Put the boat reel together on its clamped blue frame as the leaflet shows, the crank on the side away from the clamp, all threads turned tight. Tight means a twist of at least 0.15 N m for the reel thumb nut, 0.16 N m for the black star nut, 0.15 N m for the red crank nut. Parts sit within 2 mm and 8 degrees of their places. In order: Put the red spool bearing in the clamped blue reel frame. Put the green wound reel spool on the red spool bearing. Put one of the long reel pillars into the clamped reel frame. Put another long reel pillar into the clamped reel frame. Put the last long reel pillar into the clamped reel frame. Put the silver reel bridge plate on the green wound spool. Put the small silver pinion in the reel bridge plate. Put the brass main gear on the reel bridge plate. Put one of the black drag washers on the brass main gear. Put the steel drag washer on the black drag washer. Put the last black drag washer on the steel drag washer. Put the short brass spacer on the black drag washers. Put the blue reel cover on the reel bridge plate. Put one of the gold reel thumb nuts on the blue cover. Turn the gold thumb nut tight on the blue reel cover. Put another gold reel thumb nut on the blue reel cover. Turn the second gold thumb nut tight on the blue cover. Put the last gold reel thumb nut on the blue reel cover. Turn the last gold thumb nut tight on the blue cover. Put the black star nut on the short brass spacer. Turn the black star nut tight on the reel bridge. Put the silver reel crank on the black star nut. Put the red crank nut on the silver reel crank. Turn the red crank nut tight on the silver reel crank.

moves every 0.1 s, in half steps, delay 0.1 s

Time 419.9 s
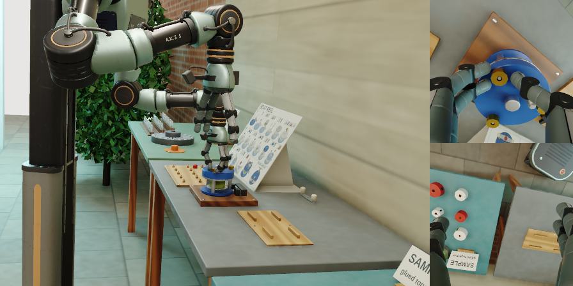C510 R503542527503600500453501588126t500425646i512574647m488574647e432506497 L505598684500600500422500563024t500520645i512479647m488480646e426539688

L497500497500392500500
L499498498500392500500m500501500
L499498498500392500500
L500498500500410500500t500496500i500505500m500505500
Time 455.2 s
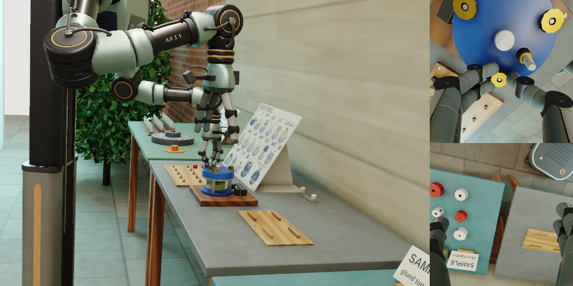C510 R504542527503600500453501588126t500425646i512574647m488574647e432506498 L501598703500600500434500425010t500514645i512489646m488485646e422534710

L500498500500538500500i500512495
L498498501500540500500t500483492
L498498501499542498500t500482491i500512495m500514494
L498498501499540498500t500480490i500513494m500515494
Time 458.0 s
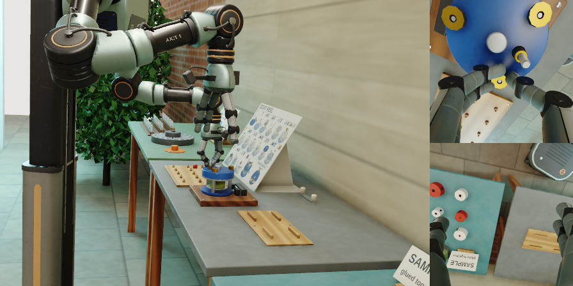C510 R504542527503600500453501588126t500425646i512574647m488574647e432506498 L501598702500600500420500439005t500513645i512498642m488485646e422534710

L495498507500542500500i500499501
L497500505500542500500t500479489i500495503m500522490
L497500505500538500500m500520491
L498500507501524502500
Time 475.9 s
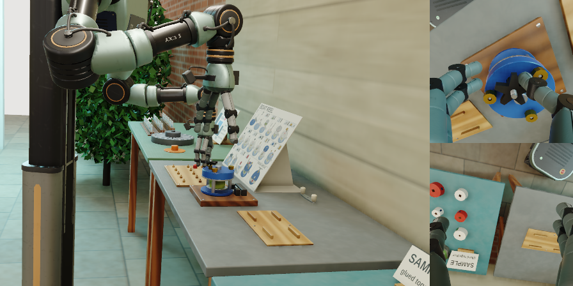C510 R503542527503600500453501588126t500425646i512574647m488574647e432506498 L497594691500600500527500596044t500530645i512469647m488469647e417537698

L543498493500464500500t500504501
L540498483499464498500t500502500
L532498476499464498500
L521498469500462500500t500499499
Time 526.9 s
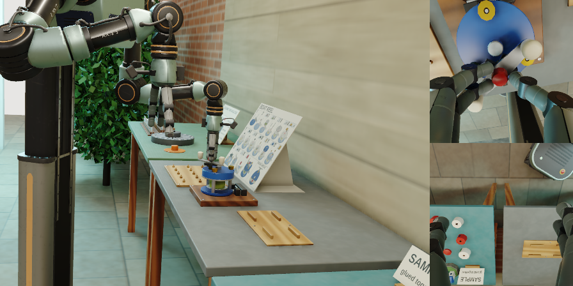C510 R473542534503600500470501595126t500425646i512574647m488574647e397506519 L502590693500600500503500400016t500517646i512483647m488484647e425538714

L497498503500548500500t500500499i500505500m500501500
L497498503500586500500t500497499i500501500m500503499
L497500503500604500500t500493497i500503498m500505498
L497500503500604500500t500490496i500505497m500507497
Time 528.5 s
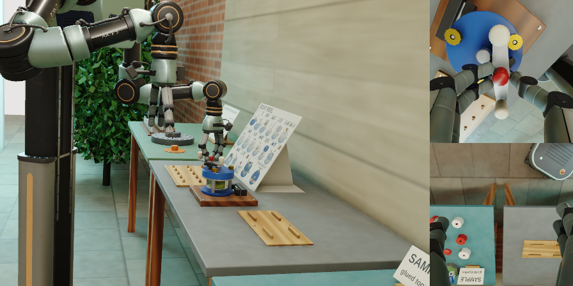C510 R473542534503600500470501595126t500425646i512574647m488574647e397506519 L502590693500600500437500422019t500519646i512483646m488483647e425538714

L500500500500392500500
L498500501500400500500t500495500i500504500m500505500
L498498501500442500500t500494500i500505500
L498498501500494500500t500494500m500505500
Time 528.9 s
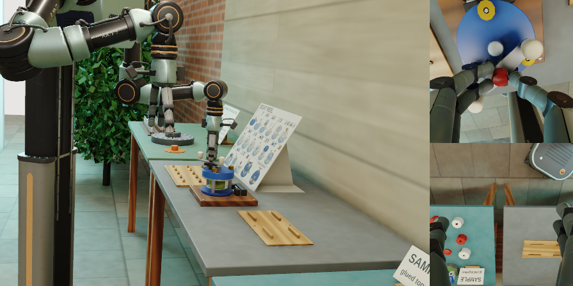C510 R473542534503600500470501595126t500425646i512574647m488574647e397506519 L502590693500600500503500400016t500517646i512484647m488484647e425538713

L498498501500548500500t500499499i500505500
L497498503500586500500t500496498i500502499m500503499
L497498503499604498500t500492497i500504498m500505498
L497500503499604498500t500488496i500506497m500507497
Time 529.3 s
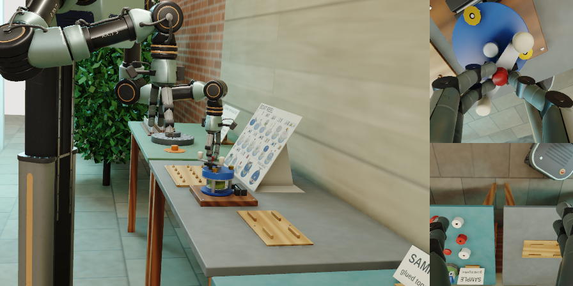C510 R473542534503600500470501595126t500425646i512574647m488574647e397506519 L502590693500600500465500407013t500516646i512486647m488486647e425538713

L497498503500604500500
L498498504500608500500
L498498504500606500500t500490496i500507498
L498498504500596500500t500493497i500505498m500505498
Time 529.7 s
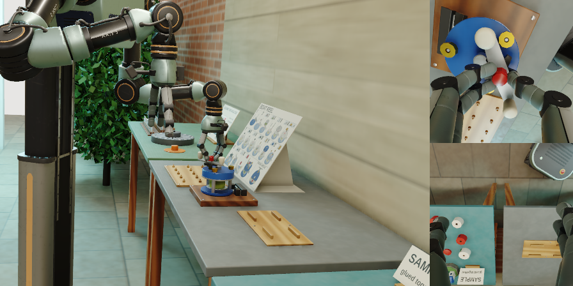C510 R473542534503600500470501595126t500425646i512574647m488574647e397506519 L501590693500600500410500456011t500515646i512486646m488487647e425538714

L500498503500556500500t500497499i500502499m500502499
L500498503500506500500t500501500i500499500m500499500
L498498501500452500500t500502500i500498500m500498500
L498498501500414500500t500503500i500496500m500496500
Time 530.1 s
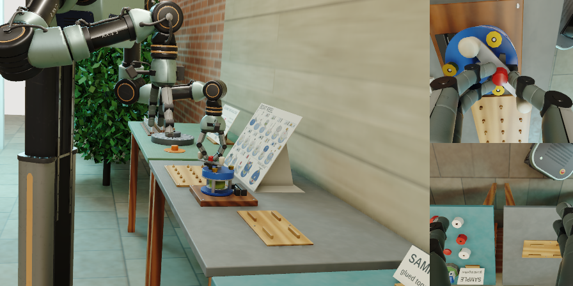C510 R473542534503600500470501595126t500425646i512574647m488574647e397506519 L501590693500600500402500482013t500516646i512485647m488486647e425538714

L500498500500398500500t500503500i500496500m500496500
L500500500500394500500
L500500500500396500500i500499500
L500500500500392500500t500501499
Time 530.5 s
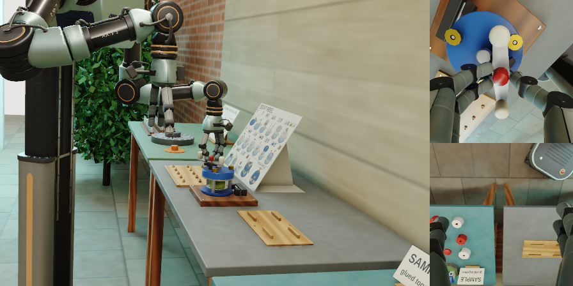C510 R473542534503600500470501595126t500425646i512574647m488574647e397506519 L502590693500600500438500422020t500519646i512482647m488482647e425538714

L498498501500394500500t500500499
L498498501499404498500t500493499i500504500m500505500
L498498501499444498500t500494500i500505500m500506500
L498500501500494500500i500505500
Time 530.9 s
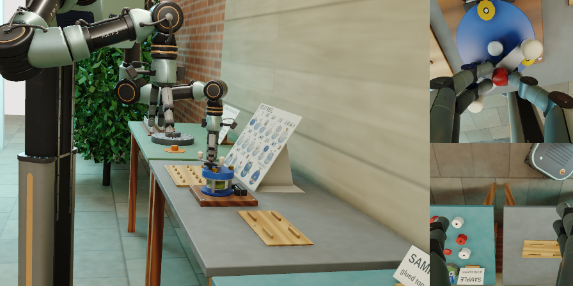C510 R473542534503600500470501595126t500425646i512574647m488574647e397506519 L502590693500600500503500400017t500517646i512483647m488483647e425538714

L497500503500550500500t500501500i500505500m500501500
L497500503500586500500i500505500
L497498503500604500500t500495498i500502499m500504499
L497498503500604500500t500491497i500504498m500506498
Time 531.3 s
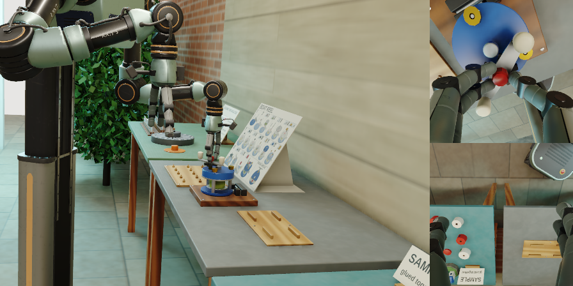C510 R473542534503600500470501595126t500425646i512574647m488574647e397506519 L502590693500600500465500406014t500517646i512487647m488485647e425538714

L497498503500606500500t500487496i500505497m500508497
L497498503500604500500t500489496i500506497
L498498504500604500500
L498498504500598500500
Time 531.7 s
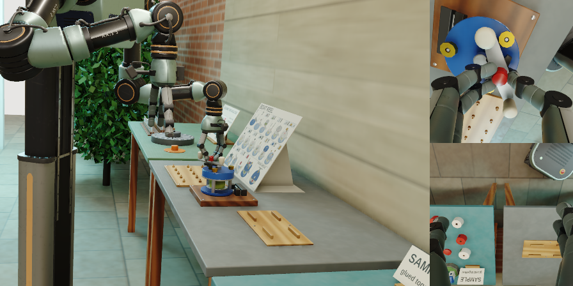C510 R473542534503600500470501595126t500425646i512574647m488574647e397506519 L501590693500600500410500456011t500515646i512487646m488487647e425538714

L498498504500562500500
L500498503500524500500
hold
hold
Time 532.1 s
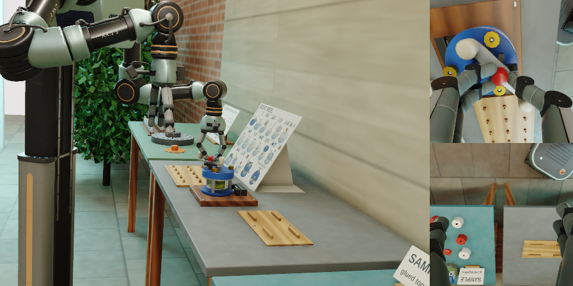C510 R473542534503600500470501595126t500425646i512574647m488574647e397506519 L501590693500600501400500492011t500515646i512487646m488487647e425538714

L500498503499492498500t500493497i500505498m500505498
L498498501499480498500t500498499i500502499m500502499
L498498501500448500500t500501500i500499500m500499500
L500498500500416500500t500502500i500498500m500498500
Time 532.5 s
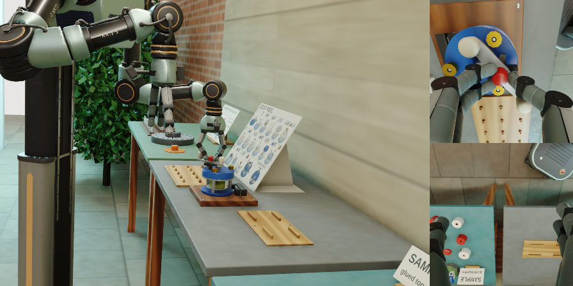C510 R473542534503600500470501595126t500425646i512574647m488574647e397506519 L501590693500600500402500482012t500516646i512487646m488486647e424538714

L500498500500396500500t500503500i500496500m500497500
L500498500500394500500m500497500
L498500501500392500500t500502500
L498500501500396500500i500499500m500498500
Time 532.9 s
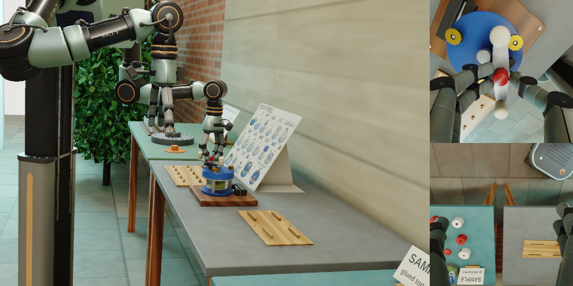C510 R473542534503600500470501595126t500425646i512574647m488574647e397506519 L502590693500600500438500422018t500519646i512483646m488483647e425538714

L498500501499394498500
L500498500499402498500t500494499i500504500m500505499
L498498501500444500500
L498498501500494500500t500494500i500504501m500506500
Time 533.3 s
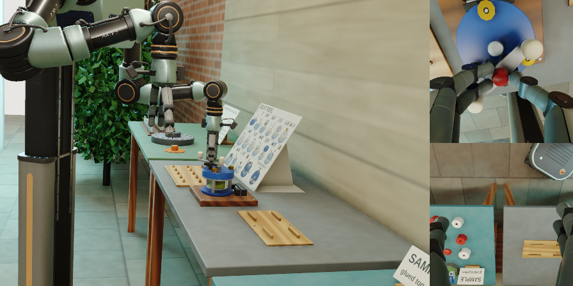C510 R473542534503600500470501595126t500425646i512574647m488574647e397506519 L502590693500600500503500400016t500517646i512484646m488484647e425538714

L498500501500548500500t500500499i500505500m500500501
L497500503500584500500i500505500m500499500
L497500503500602500500t500496499i500502499m500503499
L497498503500606500500t500492498i500503498m500506498
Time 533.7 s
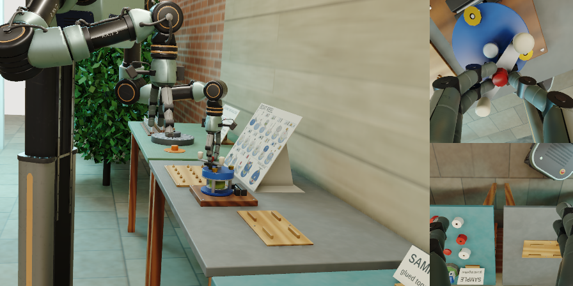C510 R473542534503600500470501595126t500425646i512574647m488574647e397506519 L502590693500600500465500406014t500517645i512487647m488485647e425538713

L495498504500606500500t500488496i500505497m500508497
L495498504500606500500t500489496
L498498504500608500500t500491497m500506498
L498498504500598500500t500493498m500504499
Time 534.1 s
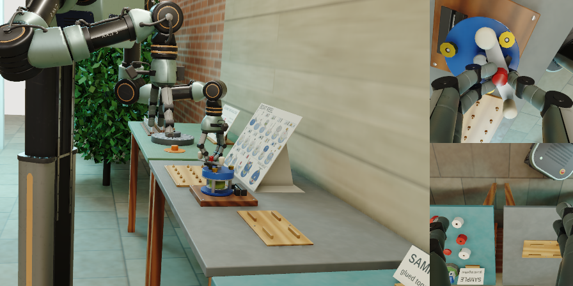C510 R473542534503600500470501595126t500425646i512574647m488574647e397506519 L501590693500600500410500456011t500515645i512487646m488486647e425538714

L498498504500556500500t500498499i500502499m500502499
L500498503500506500500t500501500i500499500m500499500
L500498503500452500500t500502500i500498500m500498500
L498498501500416500500t500503500i500496500m500497500
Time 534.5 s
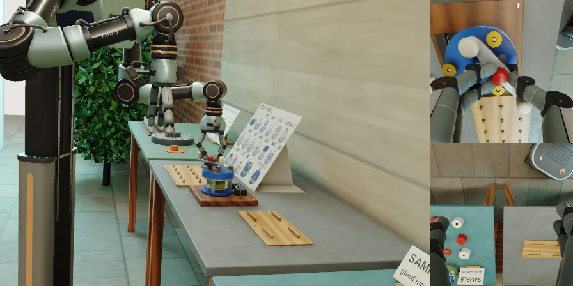C510 R473542534503600500470501595126t500425646i512574647m488574647e397506519 L501590693500600500402500482014t500516646i512486646m488485647e425538714

L500498500500396500500m500497500
L500498500499394498500t500502499
L500500500499394498500
L498500501500392500500
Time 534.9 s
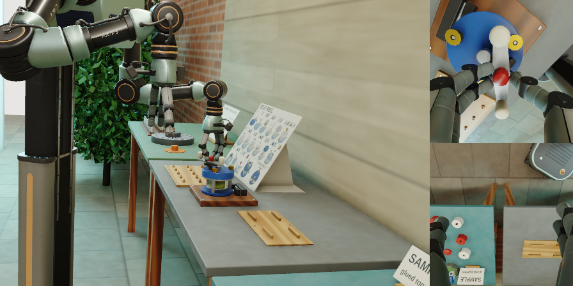C510 R473542534503600500470501595126t500425646i512574647m488574647e397506519 L502590693500600500438500422019t500519646i512483646m488482647e425538714

L500498500500394500500
L500498500500404500500t500496500i500504500m500505500
L498498501500444500500i500505500m500506500
L498500501500496500500t500496500
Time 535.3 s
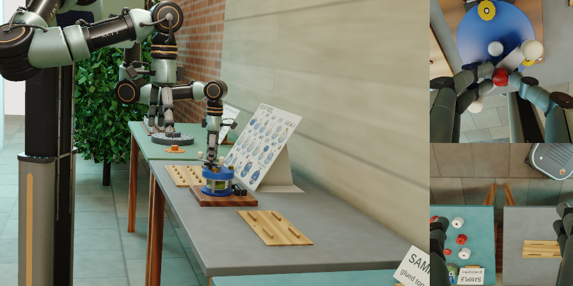C510 R473542534503600500470501595126t500425646i512574647m488574647e397506519 L502590693500600500503500400017t500518645i512484647m488484647e425538713

L497500503499548498500t500501500i500505500m500501499
L497500503499586498500t500498500i500501500m500503499
L497498503500602500500t500495498i500503499m500505498
L497498503500604500500t500491497i500505498m500507498
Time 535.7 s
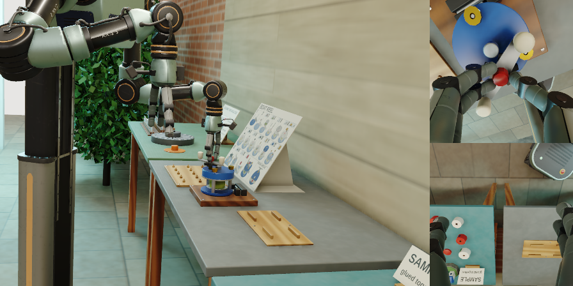C510 R473542534503600500470501595126t500425646i512574647m488574647e397506519 L502590693500600500464500407014t500517646i512486647m488487647e425538714

L497498503500604500500t500491496i500506497
L497498503500608500500t500494498i500504498m500503499
L497498503500606500500t500494498i500505498m500504499
L497498503500598500500t500495498i500504498m500503499
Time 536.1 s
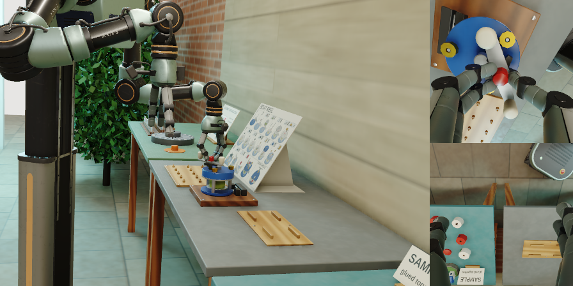C510 R473542534503600500470501595126t500425646i512574647m488574647e397506519 L501590693500600500410500456012t500516645i512487647m488488646e425538714

Lt500498499i500502499m500501499
L498498501500504500500t500501500i500499500m500499500
L498498501500452500500t500502500i500498500m500498500
L498498501500416500500t500503500i500497500m500498500
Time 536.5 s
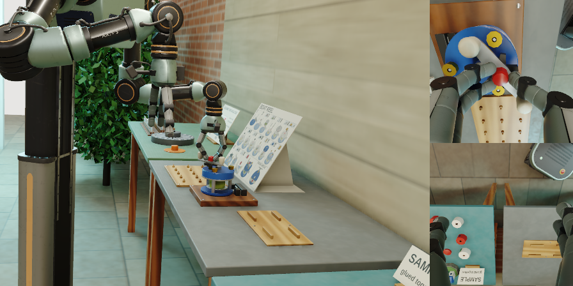C510 R473542534503600500470501595126t500425646i512574647m488574647e397506519 L501590693500600500402500482014t500517645i512486647m488486647e424538714

L500498500500398500500i500498500
L500498500500394500500t500501500
L500500500500392500500t500499500i500498500m500497500
L500500500500392500500t500499500
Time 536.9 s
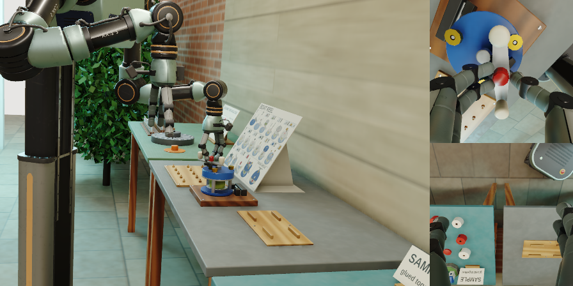C510 R473542534503600500470501595126t500425646i512574647m488574647e397506519 L502590693500600500438500422018t500519645i512483647m488485647e425538714

L500498500499394498500
L498498501499402498500t500497500i500504500m500505500
L498498501500444500500t500496500i500505500m500505500
L498500501500496500500t500496500i500505500m500505500
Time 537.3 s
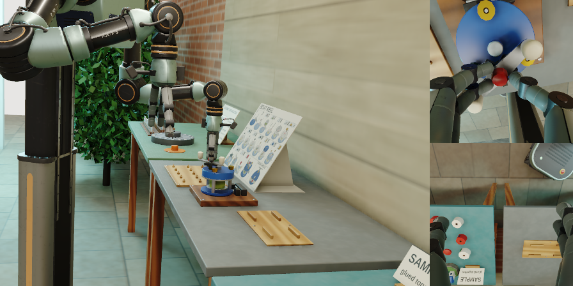C510 R473542534503600500470501595126t500425646i512574647m488574647e397506519 L502590693500600500503500400016t500517645i512483647m488484647e425538714

L498500501500548500500t500501500i500505500m500501500
L497500503500584500500t500499500i500501500m500502500
L497498503500604500500t500496499i500503499m500504499
L497498503500608500500t500492497i500505498m500506498
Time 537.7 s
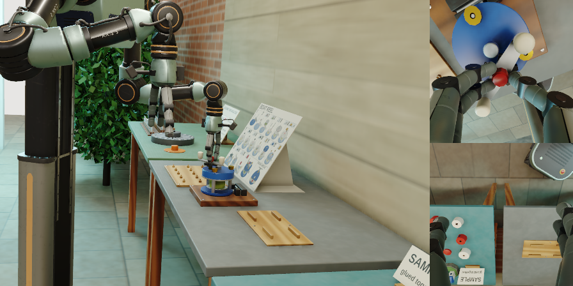C510 R473542534503600500470501595126t500425646i512574647m488574647e397506519 L502590693500600500465500406014t500517646i512486647m488486647e425538713

L497498503500604500500t500490496i500506497m500507497
L497498503500604500500i500506497
L498498504500604500500t500491497i500507498m500507498
L498498504500598500500t500493497i500505498m500505498
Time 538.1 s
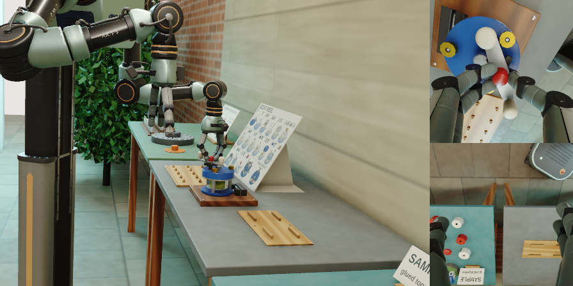C510 R473542534503600500470501595126t500425646i512574647m488574647e397506519 L501590693500600500410500456011t500515645i512487646m488487647e425538714

L498498504500556500500t500498499i500502499m500502499
L498498501500506500500t500501500i500499500m500499500
L498498501500452500500t500502500i500498500m500498500
L498498501500414500500t500503500i500496500m500496500
